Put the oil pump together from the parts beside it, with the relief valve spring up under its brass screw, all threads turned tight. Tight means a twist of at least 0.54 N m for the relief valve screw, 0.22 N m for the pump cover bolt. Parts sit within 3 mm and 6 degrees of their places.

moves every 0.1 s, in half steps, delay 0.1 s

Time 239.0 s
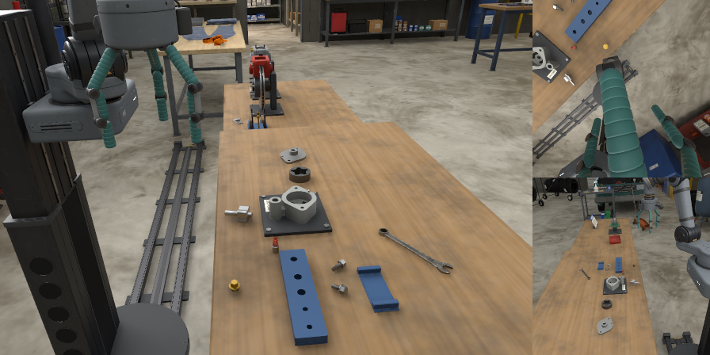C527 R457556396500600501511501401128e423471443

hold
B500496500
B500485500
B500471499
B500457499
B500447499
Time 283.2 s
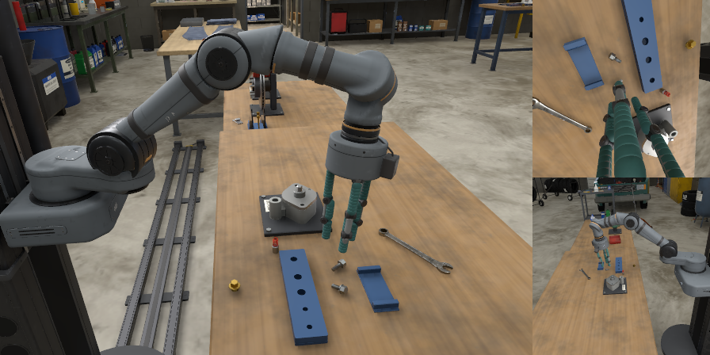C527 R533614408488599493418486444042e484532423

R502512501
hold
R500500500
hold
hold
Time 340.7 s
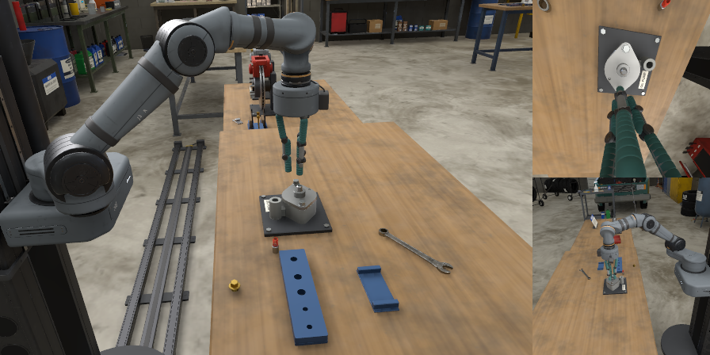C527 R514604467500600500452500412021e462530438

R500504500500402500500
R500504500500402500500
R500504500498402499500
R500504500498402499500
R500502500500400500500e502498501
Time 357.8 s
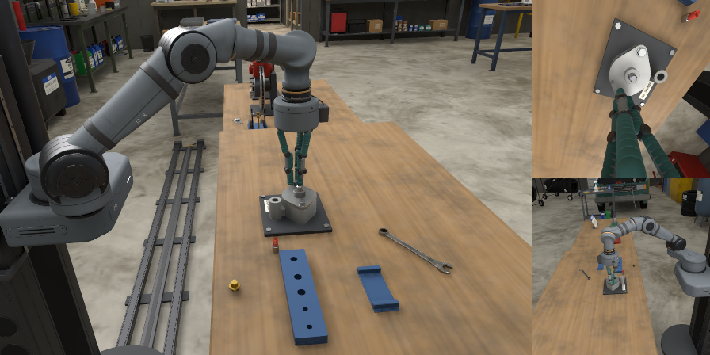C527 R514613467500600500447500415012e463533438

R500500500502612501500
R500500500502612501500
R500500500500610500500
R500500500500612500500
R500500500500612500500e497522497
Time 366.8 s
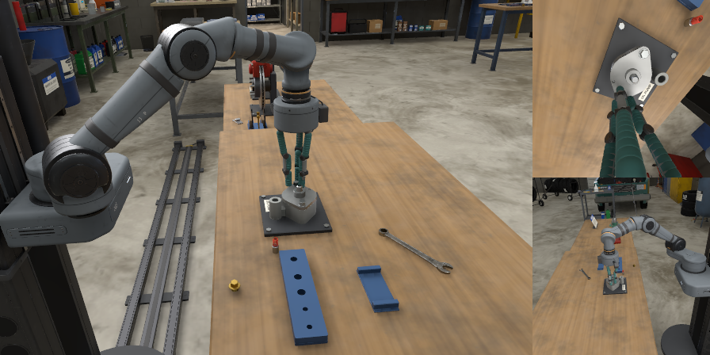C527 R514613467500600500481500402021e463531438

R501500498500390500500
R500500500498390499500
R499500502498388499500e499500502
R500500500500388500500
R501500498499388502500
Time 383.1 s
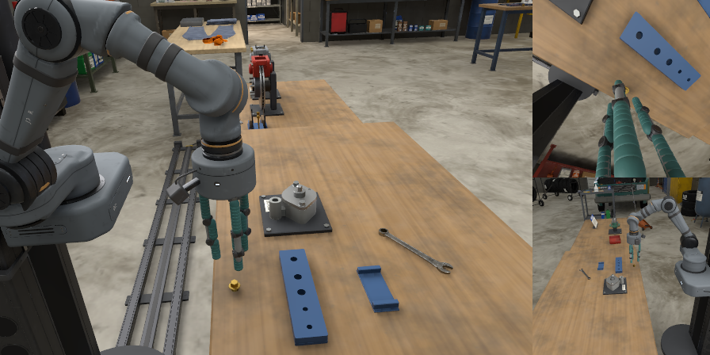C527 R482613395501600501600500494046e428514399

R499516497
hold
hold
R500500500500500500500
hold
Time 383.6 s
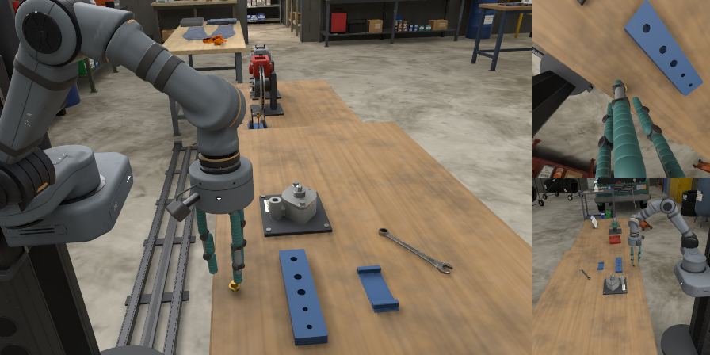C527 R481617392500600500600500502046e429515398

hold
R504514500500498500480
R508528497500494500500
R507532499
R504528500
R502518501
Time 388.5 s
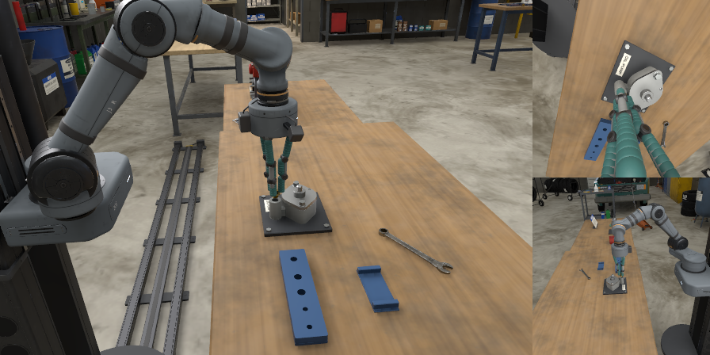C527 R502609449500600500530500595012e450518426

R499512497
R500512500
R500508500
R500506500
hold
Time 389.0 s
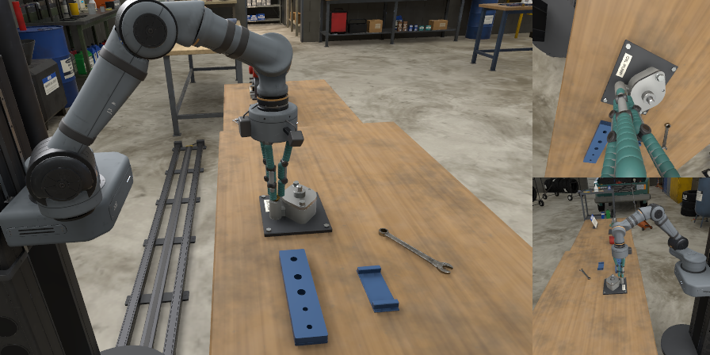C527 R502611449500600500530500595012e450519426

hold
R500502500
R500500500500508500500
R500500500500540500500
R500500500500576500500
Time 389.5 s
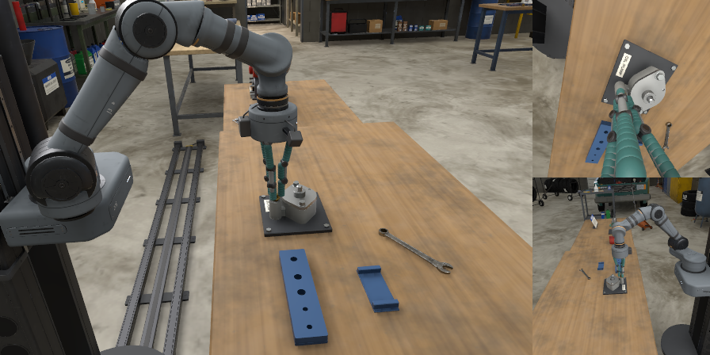C527 R502611449500600500536500593012e450519426

R500500500500598500500
R500500500500608500500
R500500500502610501500e501508498
R500500500502610501500
R500500500502612501500
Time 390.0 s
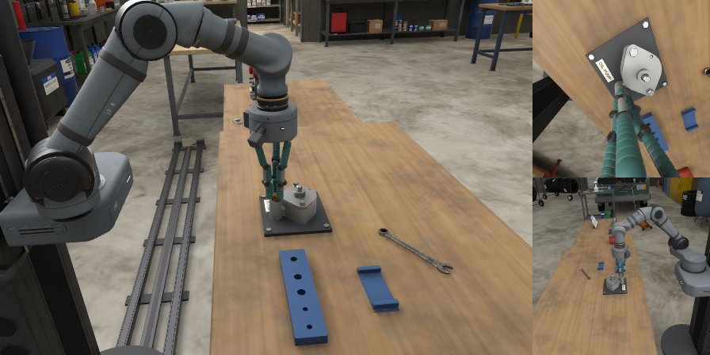C527 R502611449500600500597500526012e450520426

R500500500502612501500
R500500500502612501500
R500500500502612501500
R500500500502612501500
R500500500500612500500e497516497
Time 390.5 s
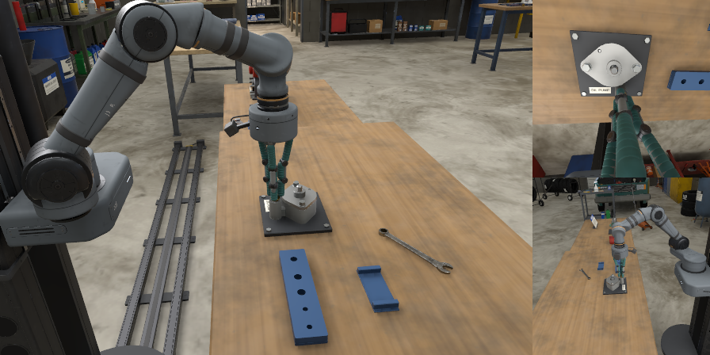C527 R502611449500600500571500429012e450520426

R500500500500612500500
R500500500503612499500
R500500500503612499500
R500500500500610500500
R500500500500610500500
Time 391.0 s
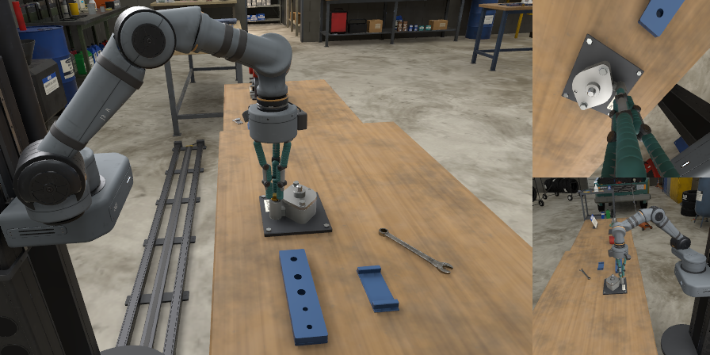C527 R502611449500600500474500403012e449523425

R500500500500612500500
R500500500502612501500
R500500500502612501500
R500500500500612500500
R500500500500612500500
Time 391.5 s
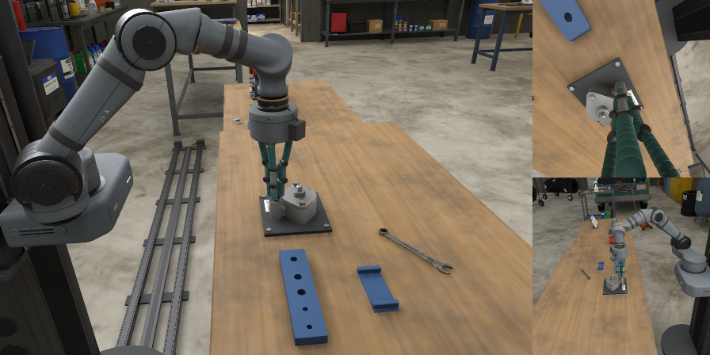C527 R502611449500600500404500473012e449524425

R500500500500612500500
R500500500500612500500e491532500
R500500500500612500500
R498500499501610498500
R500500500503604499500
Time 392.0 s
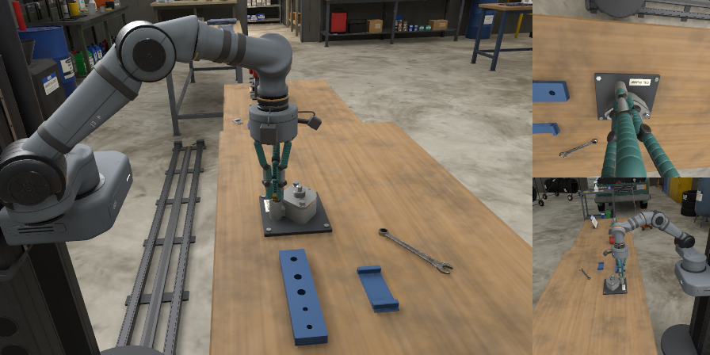C527 R502611449500600500428500570012e449528426

R500500500502594501510
R500498500500554500509
R500498500500508500500
R500498500500466500500
R498500499500434500500
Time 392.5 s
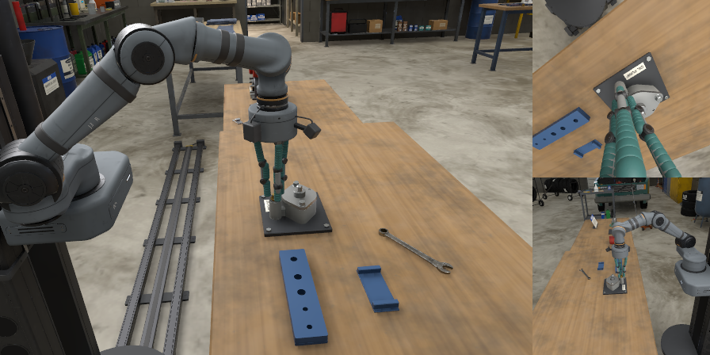C527 R502611449500600500469500595021e448529425

R500500500500410500500
R500500500498396499500e502494501
R500500500498390499500
R500500500500388500500
R502498501500388500500
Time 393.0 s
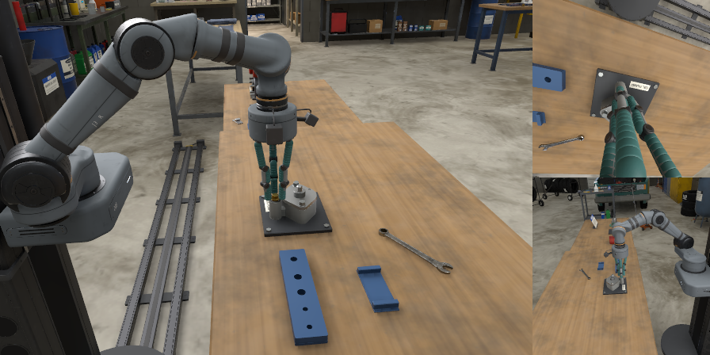C527 R501611449500600500406500535021e448527425

R501500498498388499500
R500500500498388499500e501498503
R500500500499388502500
R498500499500388500500
R500502500500388500500
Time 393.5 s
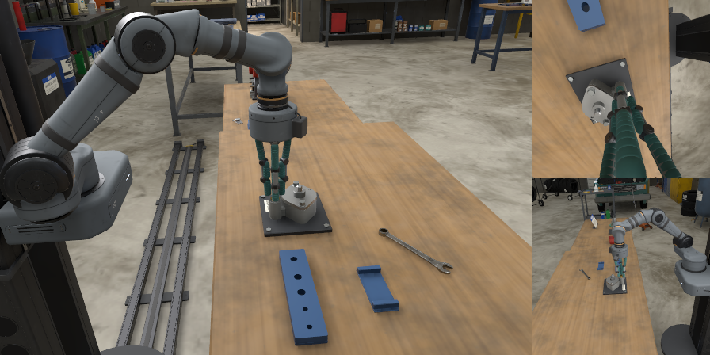C527 R501611449500600500423500436021e449525425

R500500500498388499500
R500500500498388499500
R500500500500388500500e504498500
R500500500499388502500
R500500500498388499500
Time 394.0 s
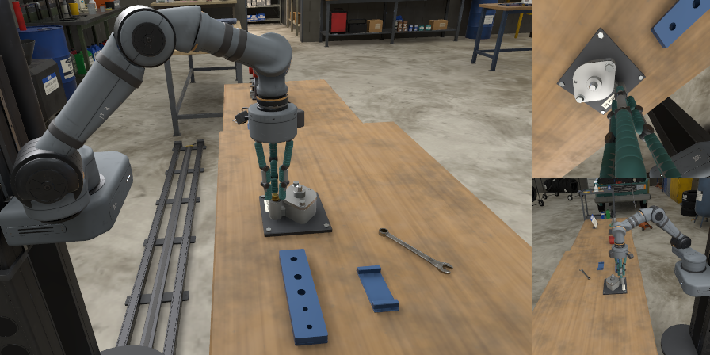C527 R501611449500600500517500401021e449522425

R502500501498388499500
R500502500499390502500
R500500500499390502500e503502499
R500500500500388500500
R498500499500388500500
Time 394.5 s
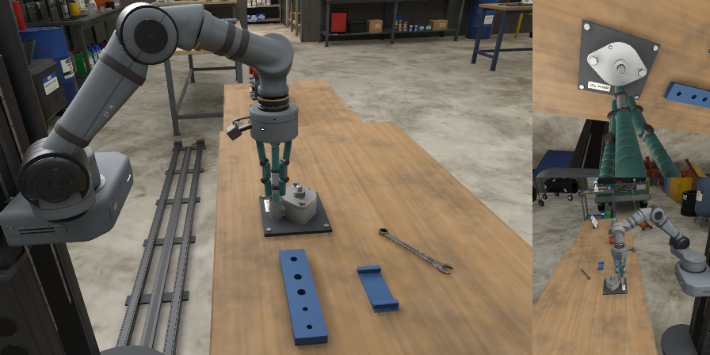C527 R502611449500600500594500465021e450521426

R500502500498388499500
R502502501498390499500
R499500502500402500500
R498500499500420500488
R500500500500450500500
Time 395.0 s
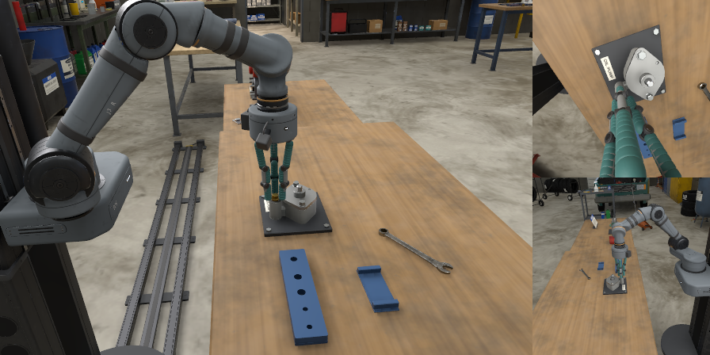C527 R501612449500600500582500558021e450519426

R502500501500480500500
R500500500
hold
R500500500498500499496
hold
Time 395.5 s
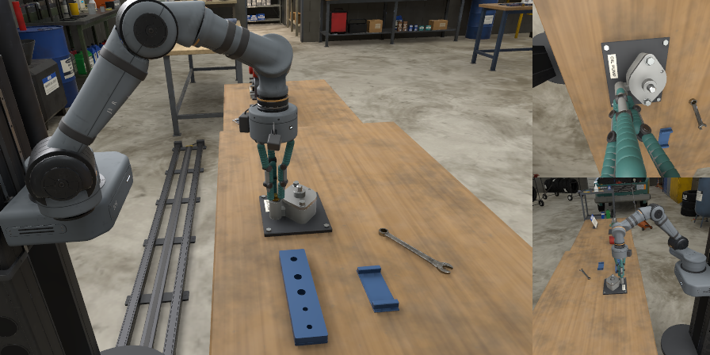C527 R502612449500600500572500570012e450519426

R500500500500500500504
hold
hold
R500500500500536500500e500506500
R500500500500572500500
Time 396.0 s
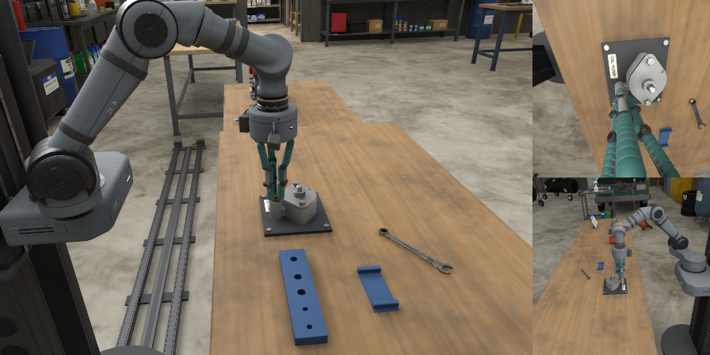C527 R502612449500600500574500568012e450519426

R500500500502596501500
R500500500502606501500
R500500500500610500500e495512496
R500500500500612500500
R500500500503612499500
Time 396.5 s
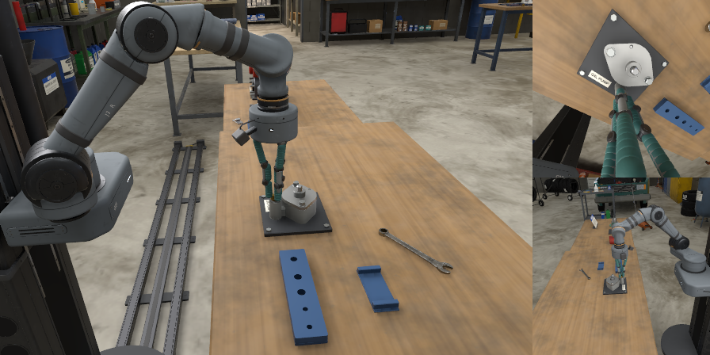C527 R502612449500600499598500481012e450521426

R500500500503612499500
R500500500500612500500
R500500500500612500500
R500500500502612501500
R500500500502612501500
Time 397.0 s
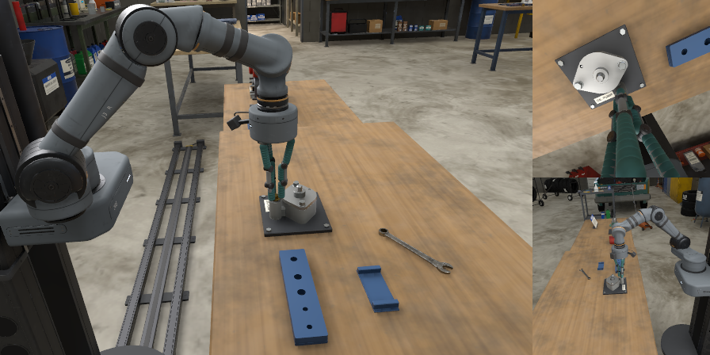C527 R502612449500600499533499405012e450522426

R500500500500612500500
R500500500500612500500e492512499
R500500500501612498500
R500500500501612498500
R500500500502612501500
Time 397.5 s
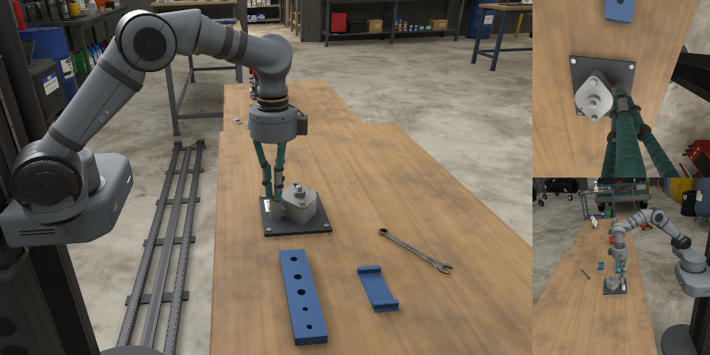C527 R502612449500600500434500425012e449524426

R500500500502612501500e496514498
R500500500500612500500
R500500500501610498500
R500500500500610500500
R500500500500612500500
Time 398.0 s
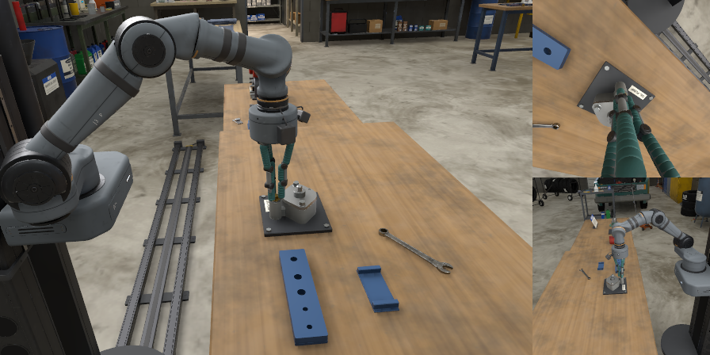C527 R502612449500600500402500518012e449527425

R500500500500612500500
R500500500500610500500e496518500
R500500500500602500500
R500500500500586500510
R500498500500548500509
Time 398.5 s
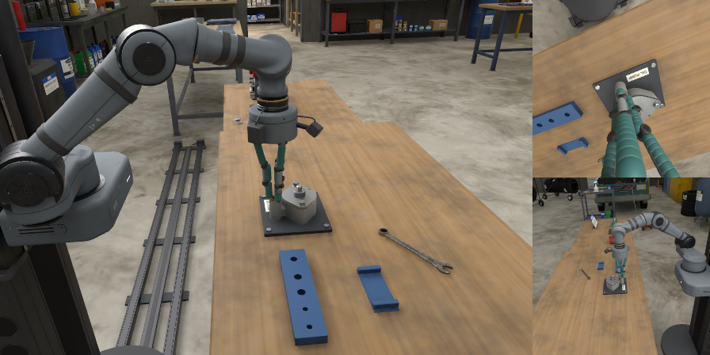C527 R502612449500600499462500592012e448530426

R500496500500506500500
R500498500500464500500
R500500500500432500500
R500500500500410500500
R500500500500396500500
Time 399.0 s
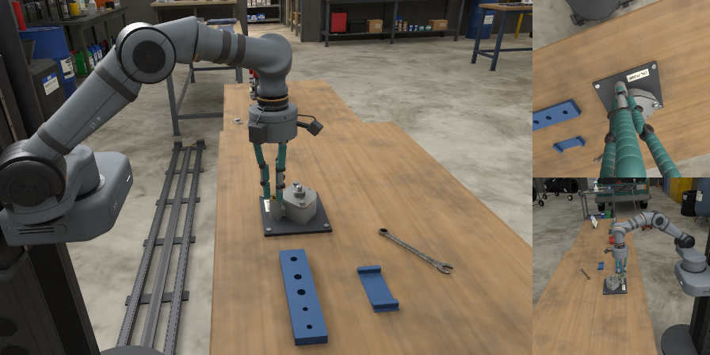C527 R502611449500600500443500582021e448529426

R500500500500390500500
R500500500500388500500
R500500500500388500500e500498500
R500500500500388500500
R498500499500388500500
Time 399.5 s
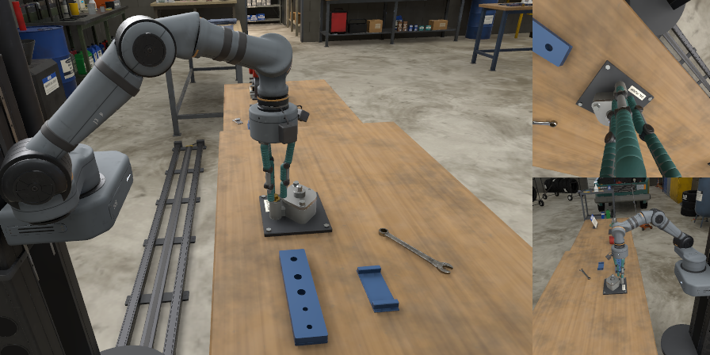C527 R502611449500600500400500493021e449526425

R500500500498388499500
R500500500498388499500
R500500500500388500500
R500500500500388500500e503498499
R501500498500388500500
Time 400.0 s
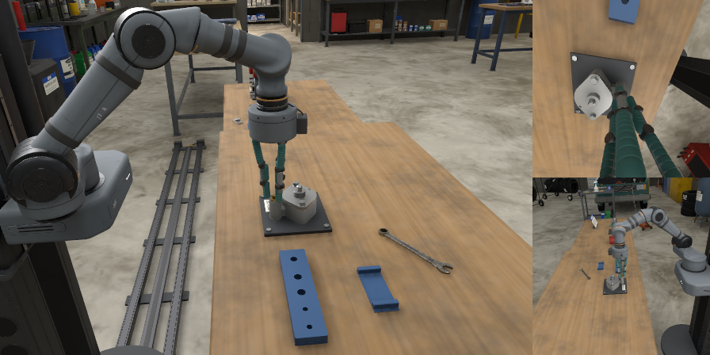C527 R501611449500600500456500410021e449523425

R500500500498390499500
R500500500498390499500
R500500500497388501500
R500500500499388502500
R500502500499388502500e503502499
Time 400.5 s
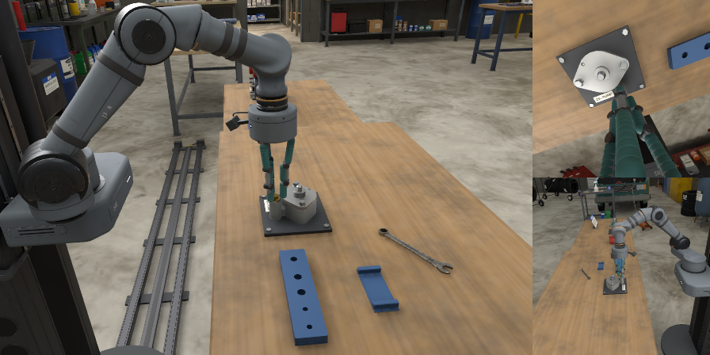C527 R502612449500600500564500423021e450521426

R500500500500388500500
R500500500500388500500
R500502500498388499500
R502502501498388499500
R500500500500392500500
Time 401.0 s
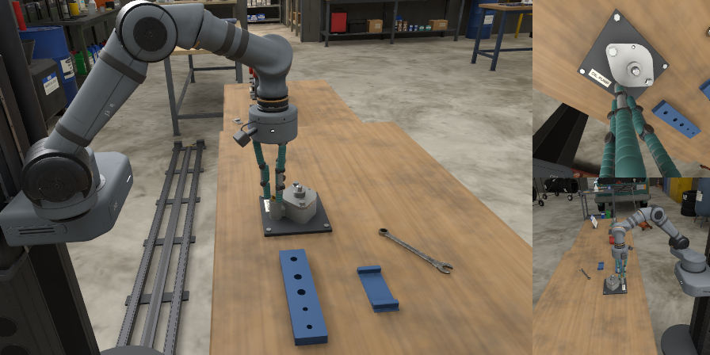C527 R502612449500600500600500506021e450520426

R498500499500404500500
R500500500498420499488
R500500500498450499500e499504502
R500500500500478500500
R500500500
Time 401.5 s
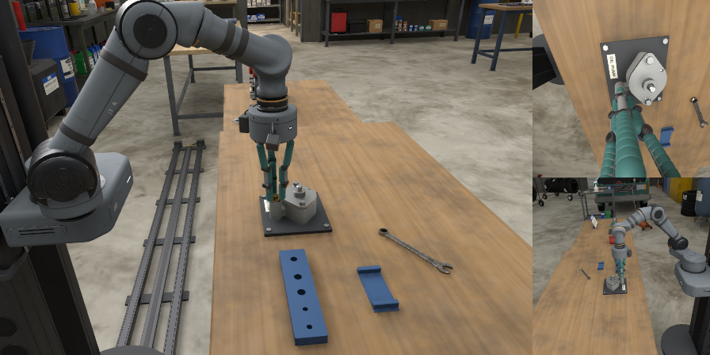C527 R501612449500600500572500569014e450519426

hold
hold
R500498500500500500495
R500498500500500500504
hold
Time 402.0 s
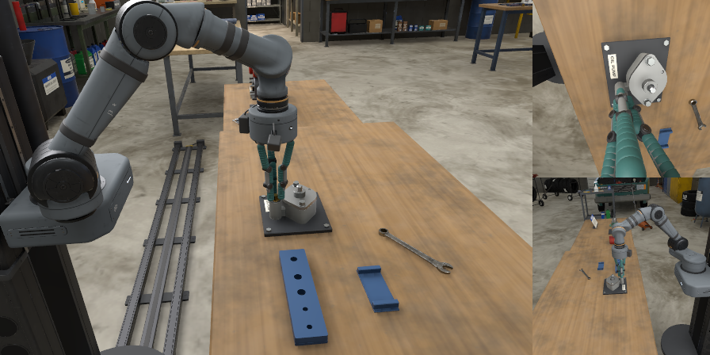C527 R502612449500600500571500570012e450520426

hold
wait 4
R500498500500536500500
R500498500500574500500
R500498500500596500500
R500498500500606500500
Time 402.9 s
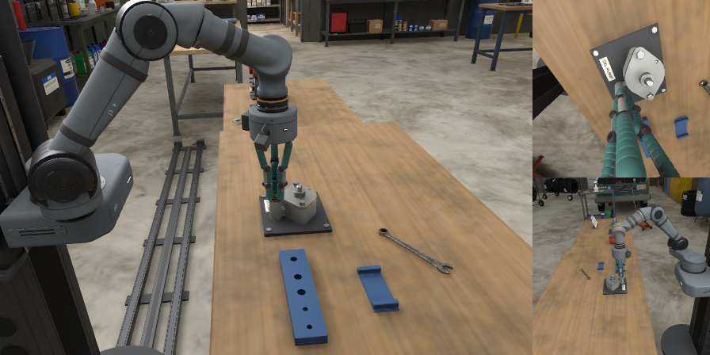C527 R502612449500600500591500541012e450520426

R500498500502610501500e500512496
R500498500502612501500
R500498500501612498500
R500498500500612500500
R500498500502612501500
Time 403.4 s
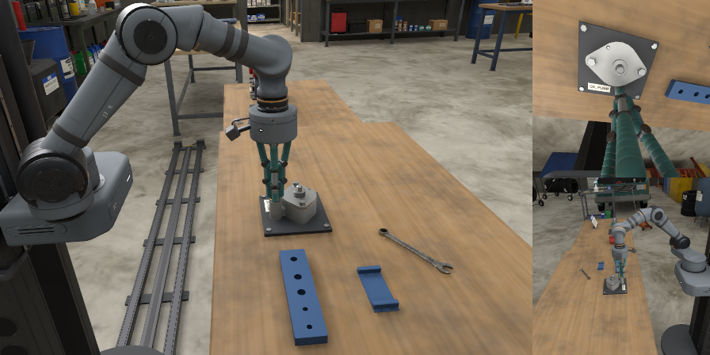C527 R502612449500600499582500442012e450521426

R500498500503612499500
R500498500501612498500
R500498500500612500500
R500498500500612500500
R500498500500612500500
